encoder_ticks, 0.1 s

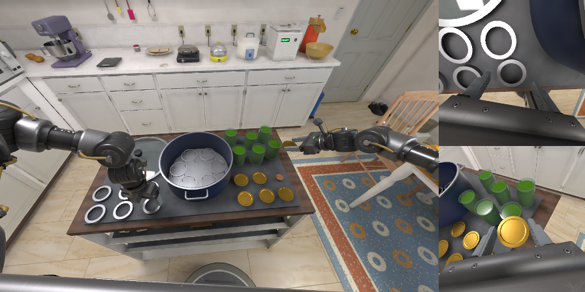R joints 72 56 -89 86 -28 9 -110, 650 -306 148, 49 59 -64, 77 -64 0, 66. L joints 92 43 -123 125 -63 -17 159, 389 295 74, 0 1 -100, -15 -99 -1, 86. Torso joints 809. Camera 129 3 685, 68 3 -73, 4 -100 0
2864,2682,1030,3032,1729,2153,791,66,3094,2539,652,3471,1332,1860,3859,86,809

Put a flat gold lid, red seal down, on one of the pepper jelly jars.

2864,2672,1031,3025,1729,2151,792,62,3087,2538,651,3466,1336,1856,3854,86,809
